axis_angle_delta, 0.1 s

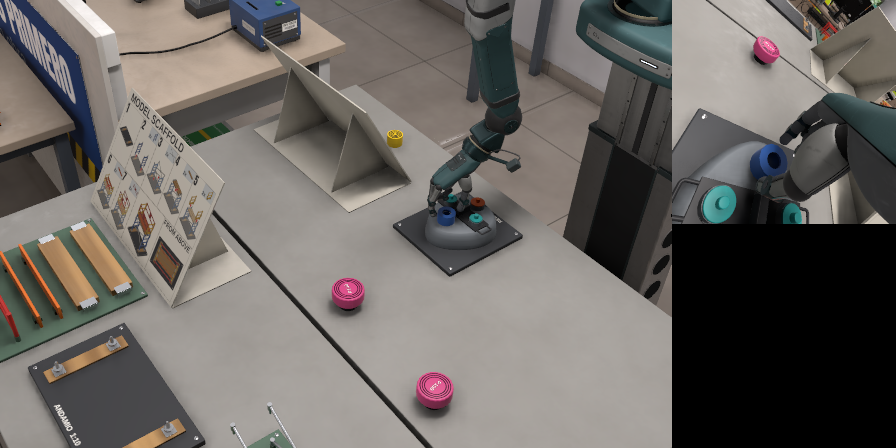R 437 -99 93, 0 0 -100, 95 -30 0, 31, tips 15 15 125, 15 78 126, 6 44 75. Base. Camera 1435 915 1269, -43 -62 -66, -82 57 0

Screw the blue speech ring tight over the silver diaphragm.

position: 0.0 0.0 -0.8; rotation: -0.57 -0.54 0.61 0.2; gripper: 3.1; thumb: 0.0 0.0 0.0; index: 0.1 0.0 0.0; middle: 0.0 0.0 0.0
base: 0.0 0.0 0.0
